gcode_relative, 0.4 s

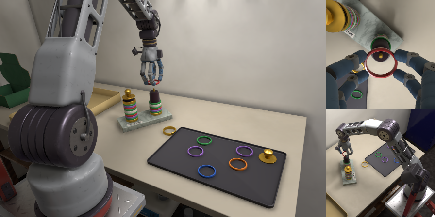R 865 158 188, -1 0 -100, 99 11 -1, 42, tips 19 -29 146, 18 29 146, -18 29 147, -18 -29 146. Base. Camera 60 -411 524, 75 49 -44, 52 -85 -7

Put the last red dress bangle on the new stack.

G91 G1 X0.1 Y0.5 Z-12.9 A0.0 B0.0 C0.0 S27.5
